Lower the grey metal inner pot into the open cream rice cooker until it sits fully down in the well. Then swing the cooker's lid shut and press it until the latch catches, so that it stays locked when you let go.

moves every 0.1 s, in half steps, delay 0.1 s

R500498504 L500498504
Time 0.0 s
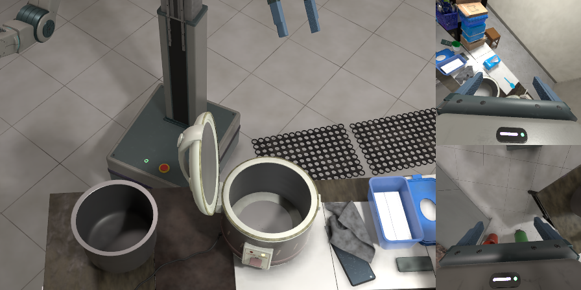C555 R328838507500600500590500457110e364817584 L549727481526561425431457441110e600739565

L488504501498502504500
L470514495497508508496
L441530486494514516500e486554458
L414544477492520523495e491530473
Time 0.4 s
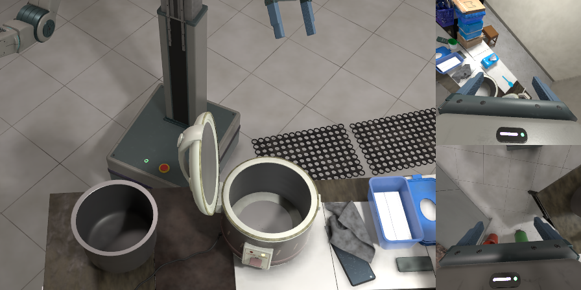C555 R328838508500600500590500457110e364817584 L544730479520561423431453445106e599743562

L396556476491522529500e484552462
L393558481493524529500e484550462
L397558490495522528496e486544475
L398560496497522526500e476572459
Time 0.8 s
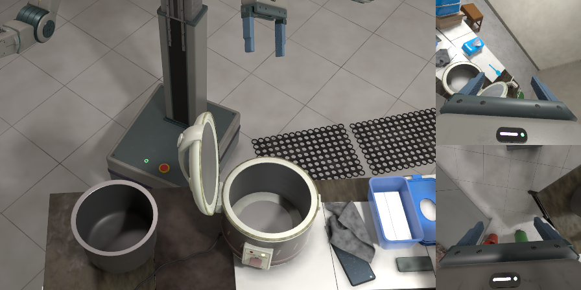C555 R328838507500600500590500457110e364817584 L526741475499559419434439457098e597751556

L396564500497522526495e458612442
L391572503497520526500e439644430
R498498500 L391578503500518524495
R498498500 L393584507500516522500
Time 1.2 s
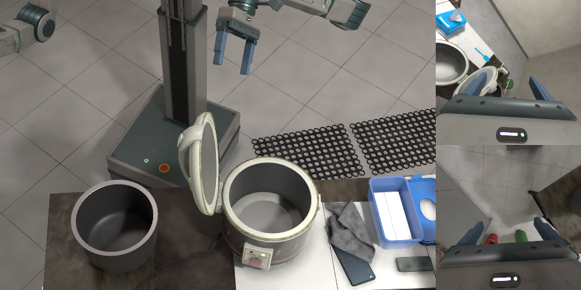C555 R328838508500600500590500457110e364817584 L507754474480556420440428465088e588773546

L396588512500512520493
L404592515500506516500
L412596513503500512492
L423606510507492509500
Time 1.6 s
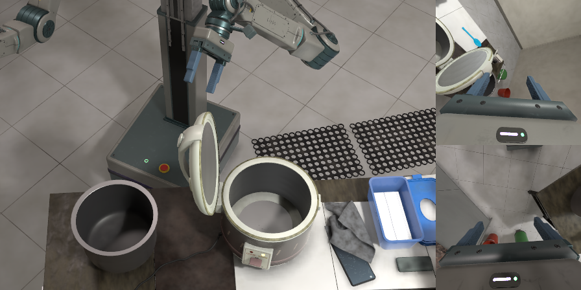C555 R328838507500600500590500457110e364817584 L489771476469554421446422468073e568803540

L431612507512486505493
L439618506516482502500
L447622507518478498492
L453624509523476494500
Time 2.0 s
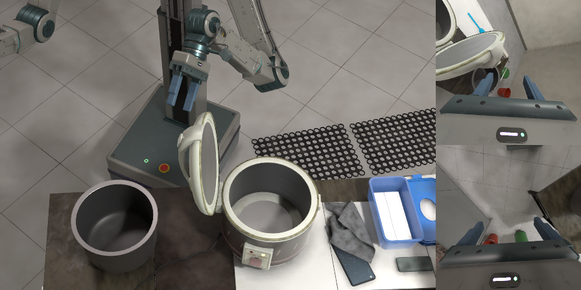C555 R328838507500600500590500457110e364817584 L478792476476560424452424456058e536832547

L455626512525476492493
L455626512525478488500
L455626512523480486500
L453626509522482484500
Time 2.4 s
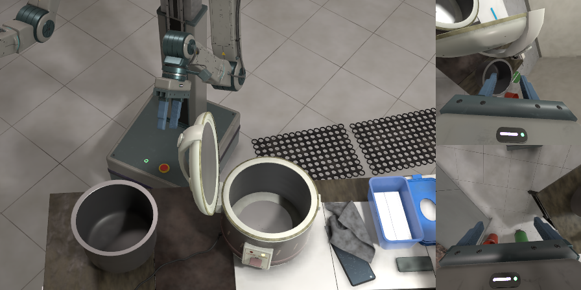C555 R328838508500600500590500457110e364817584 L469816477490572432455436438051e507846563

L453622507518484482500
L451620505514488477500
L452618501511492475500
L450618495505498474500
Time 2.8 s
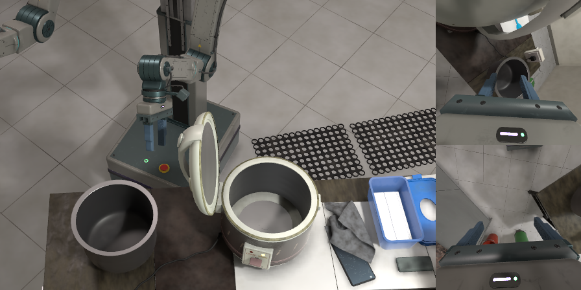C555 R328838508500600500590500457110e364817584 L460838478506579439452448429051e486849578

L451616487499502474500
L456612480492506477500
L462604476490508481500
L474582477491508489500
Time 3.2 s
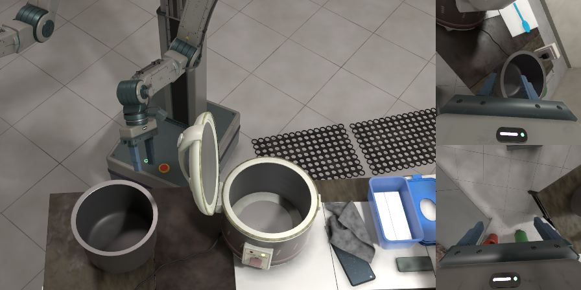C555 R328838508500600500590500457110e364817584 L452859475516576437443455431051e478849587

L488556481495506493500
L499530488
hold
hold
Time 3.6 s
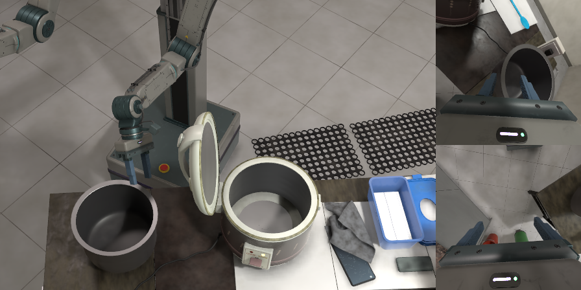C555 R328838507500600500590500457110e364817584 L450867472517574435440455433051e478849587

hold
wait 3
L502496502
L502494502
hold
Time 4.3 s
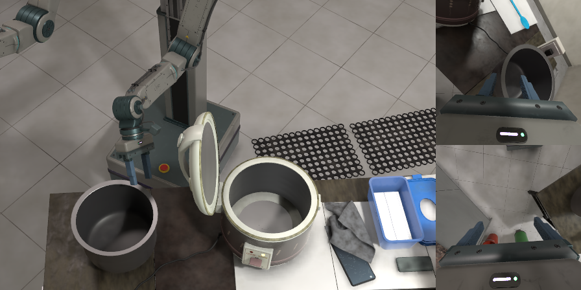C555 R328838508500600500590500457110e364817584 L450867472516574435440455434051e478849587

L502496502
hold
hold
L505510494
L505524488
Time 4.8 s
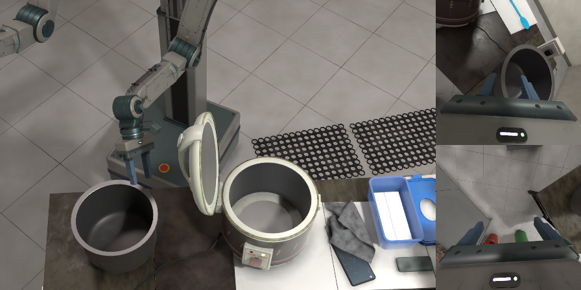C555 R328838508500600500590500457110e364817584 L450867472516574435440455434051e478849587

L506538480
L506544479
L506544479
L506538482
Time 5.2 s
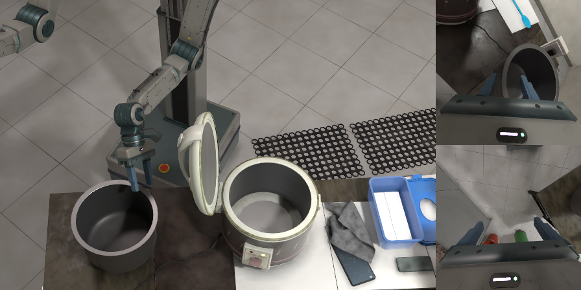C555 R328838508500600500590500457110e364817584 L451874468517574435440455433051e481849584

L505528486
L505520490
L503510494
hold
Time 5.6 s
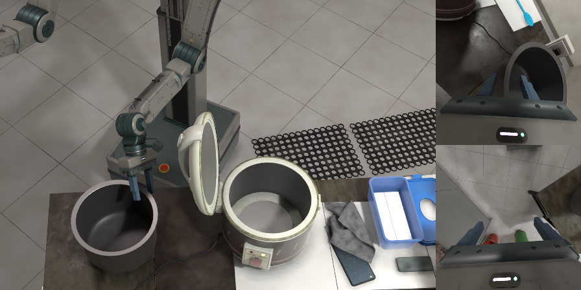C555 R328838508500600500590500457110e364817584 L452879466517574435440455433051e483849582

hold
L502498502
L502498502498500500460
L502498502498500500460
L502498502500500502460
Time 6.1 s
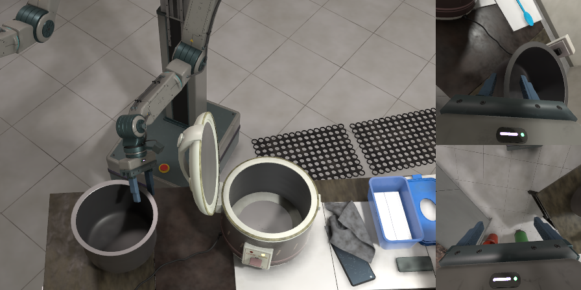C555 R328838508500600500590500457110e364817584 L452880465517574435440455434051e483849582

L502496502500500502460
L502496502500500500473
hold
hold
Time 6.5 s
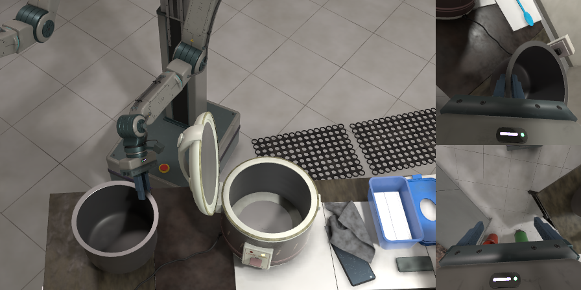C555 R328838508500600500590500457110e364817584 L452880465516574435440455434012e483849582

hold
hold
L500496502
hold
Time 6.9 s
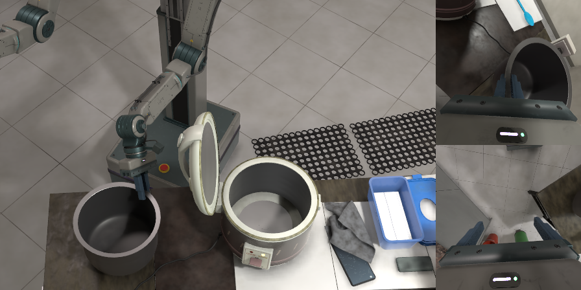C555 R328838508500600500590500457110e364817584 L452880465517574435440456433010e483849582

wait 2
L502482498
L505466494498498502500
L510444483496496502500
L515430475496492504500
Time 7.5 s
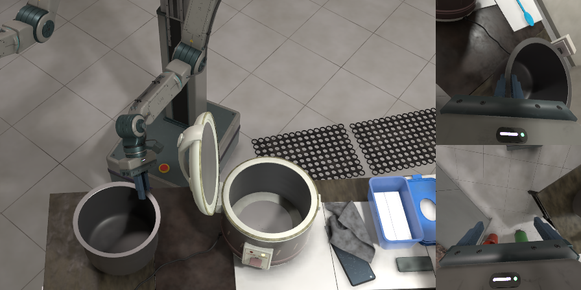C555 R328838507500600500590500457110e364817584 L452877465518575436440456433010e482849580

L517424468496490504500
L520428464496488502500
L517444470496490502500
L512458479
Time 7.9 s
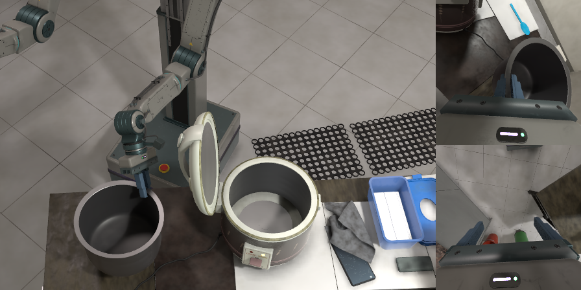C555 R328838507500600500590500457110e364817584 L455866459522575437445456429010e482846572

L507476491
hold
L502492502494498501500
hold
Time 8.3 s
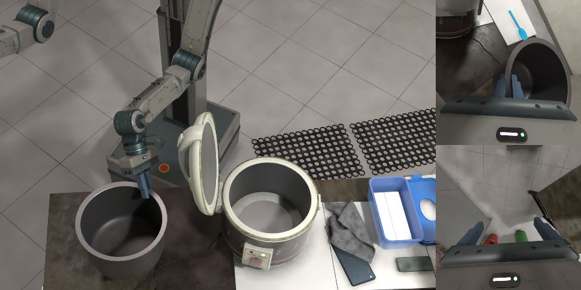C555 R328838507500600500590500457110e364817584 L457862456522574437446456428010e482846570

L500494502496500504500
hold
hold
hold
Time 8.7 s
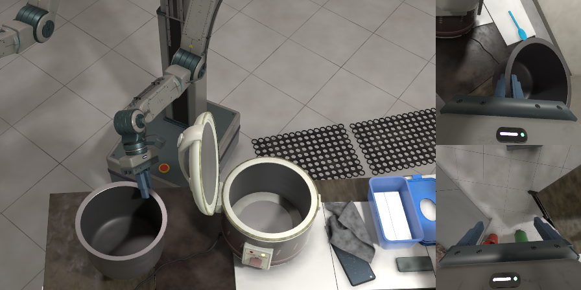C555 R328838507500600500590500457110e364817584 L457862456522574437446455429010e483846570

hold
L500494504496500502500
L502486498496498502500
L509472489496496500500
L517452474498492500500
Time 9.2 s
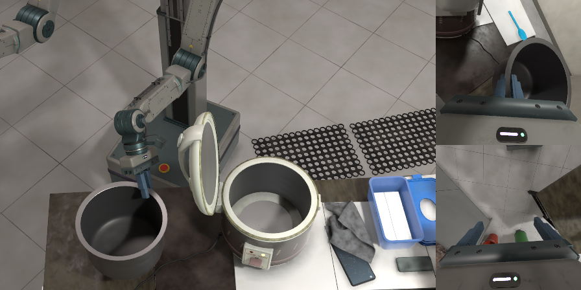C555 R328838507500600500590500457110e364817584 L457862456522574437447455428010e482845569

L526432458498488500500
L531414447498486500500
L538398439498484500500
L542392438498482500500
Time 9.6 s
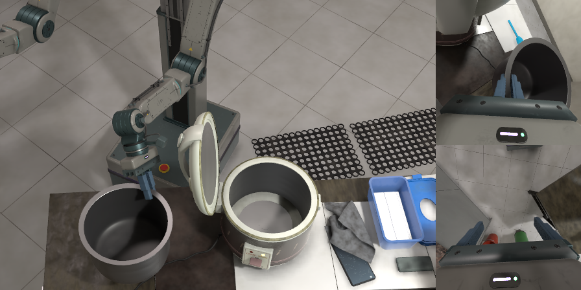C555 R328838507500600500590500457110e364817584 L461850448528574440452457424010e483839556

L547388436498482500500
L549390436496482500500
L553390437496482502500
L556390439496484502500
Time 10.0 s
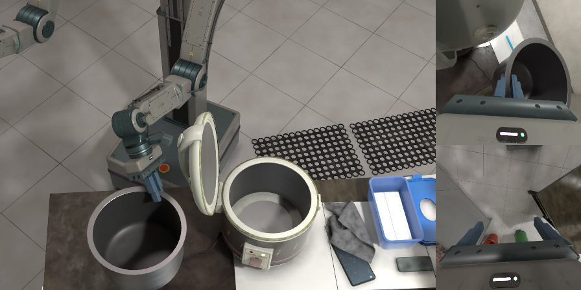C555 R328838507500600500590500457110e364817584 L470831436536575444460458418010e484828539

L562392444496486502500
L566394446496486502500
L571396451496486502500
L577396455494486503500
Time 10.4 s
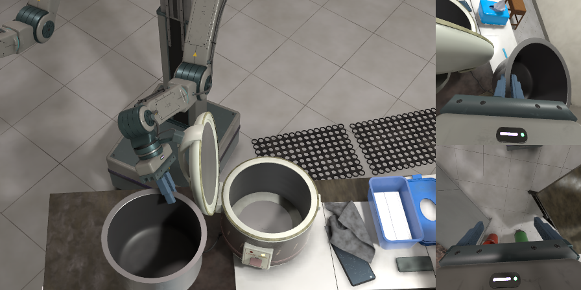C555 R328838507500600500590500457110e364817584 L481813425541575449468459415010e489814525

L584398462496486504500
L591406471496488504500
L600414480496488502500
L609434497494488501500
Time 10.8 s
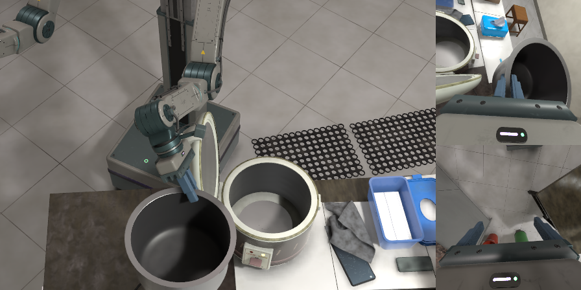C555 R328838507500600500590500457110e364817584 L496797417543576452476458412010e498803516

L619458516494490499500
L619490536492492497500
L615516554492494495500
L604532569492494495500
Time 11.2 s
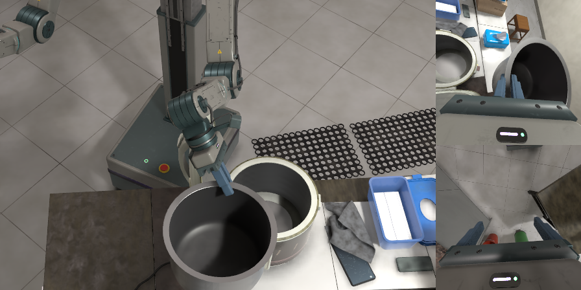C555 R328838507500600500590500457110e364817584 L518792420546575453481457412010e515805517

L594540582492496497500
L581542593
L572544600
L562544607
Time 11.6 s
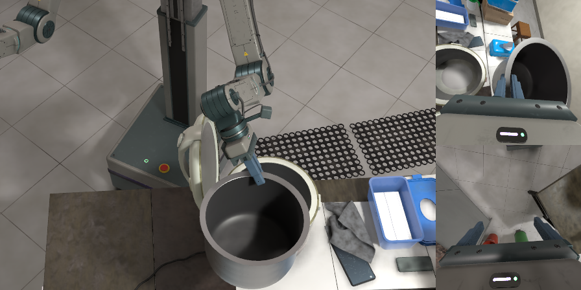C555 R328838507500600500590500457110e364817584 L535800434548574452482455413010e540814530

L553546612
L545546617496496500500
L536544620
L526538625498494500500
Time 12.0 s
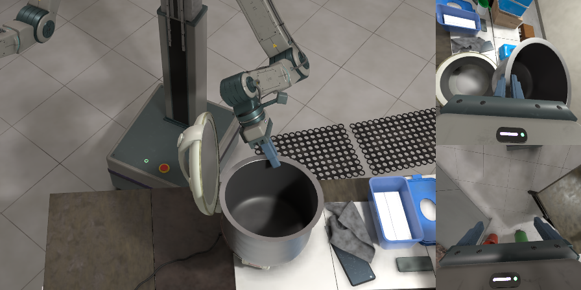C555 R328838507500600500590500457110e364817584 L544809453548573452482454413010e567811547

L515532630502494500500
L507528627504492500500
L502524617504492500500
L499524592502492500500
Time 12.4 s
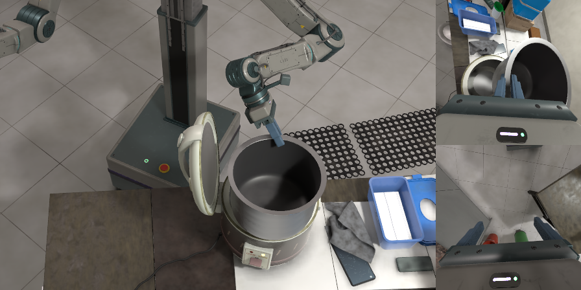C555 R328838507500600500590500457110e364817584 L547816476550575455485457411010e587796559

L498524562502494500500
L499520534
hold
L499500506
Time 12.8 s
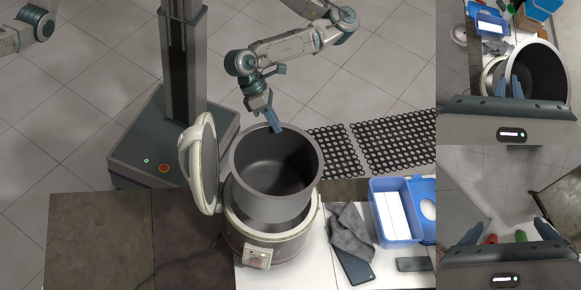C555 R328838507500600500590500457110e364817584 L547821486551576459488460409010e591791562

hold
hold
hold
hold
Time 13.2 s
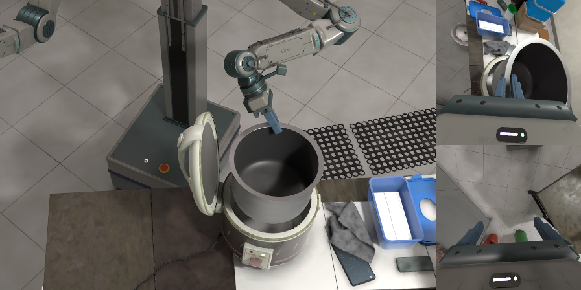C555 R328838507500600500590500457110e364817584 L547822486551576459488460409010e591791562

hold
L496492504
hold
hold
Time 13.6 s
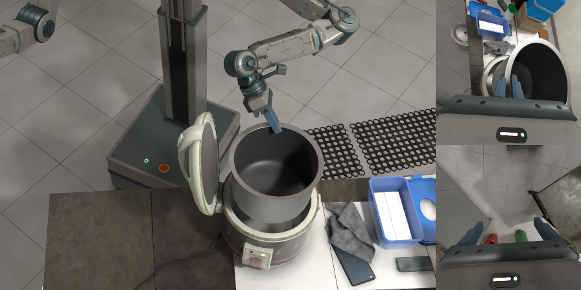C555 R328838507500600500590500457110e364817584 L547821486551576459488459409010e591792562

hold
L501506506
L503518506498502500500
L506530505498504500500
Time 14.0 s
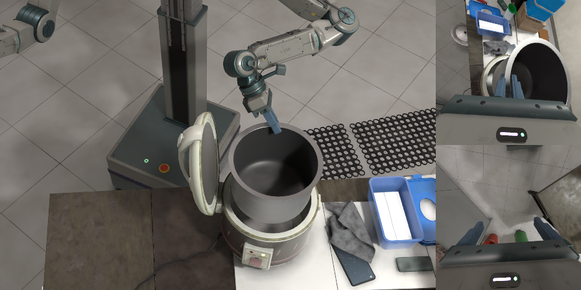C555 R328838507500600500590500457110e364817584 L547823486551576459488460409010e591793563

L506532503
L504534504496504500500
L502534504496504500500
L502544504496506500500
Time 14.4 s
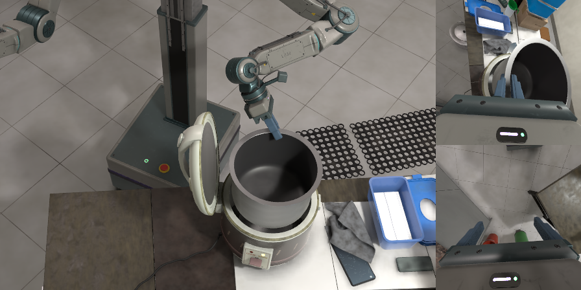C555 R328838507500600500590500457110e364817584 L548831486550576458485460410010e591795566

L504554502498506500500
L506576501500508500500
L508592499502508498500
L508596499502510498500
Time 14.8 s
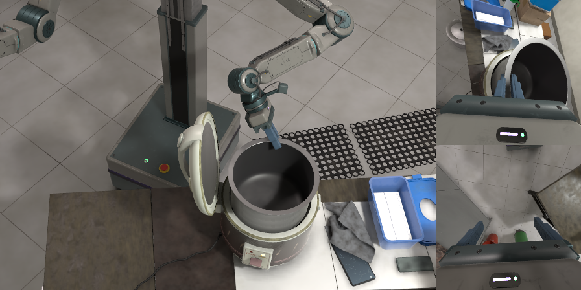C555 R328838507500600500590500457110e364817584 L549844485548576457481461410010e588805572

L504586496502508498500
L502566498502508500500
L500550500502506500500
L500532500
